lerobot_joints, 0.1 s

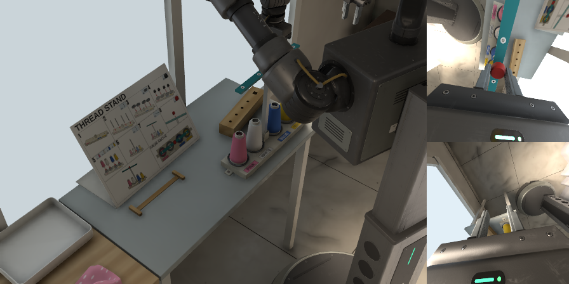R joints 120 37 -127 96 -70 21 -135, 549 -340 327, 0 0 -100, -99 -17 0, 38. L joints 121 13 -107 113 -69 23 120, 450 86 370, 0 0 -100, 94 34 0, 31. Torso joints 804. Camera -676 965 1309, 63 -38 -68, -51 -86 0
{"right_j1.pos": 119.8, "right_j2.pos": 37.4, "right_j3.pos": -126.7, "right_j4.pos": 96.2, "right_j5.pos": -69.9, "right_j6.pos": 21.1, "right_j7.pos": -134.8, "right_grip.pos": 35, "left_j1.pos": 120.6, "left_j2.pos": 13.1, "left_j3.pos": -107.0, "left_j4.pos": 113.5, "left_j5.pos": -69.0, "left_j6.pos": 23.4, "left_j7.pos": 119.9, "left_grip.pos": 28, "t1.pos": 804.2}

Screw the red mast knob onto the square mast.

{"right_j1.pos": 119.8, "right_j2.pos": 37.4, "right_j3.pos": -126.7, "right_j4.pos": 96.2, "right_j5.pos": -69.9, "right_j6.pos": 21.1, "right_j7.pos": -134.8, "right_grip.pos": 35, "left_j1.pos": 119.6, "left_j2.pos": 12.9, "left_j3.pos": -107.2, "left_j4.pos": 114.0, "left_j5.pos": -68.7, "left_j6.pos": 22.1, "left_j7.pos": 120.4, "left_grip.pos": 20, "t1.pos": 804.2}
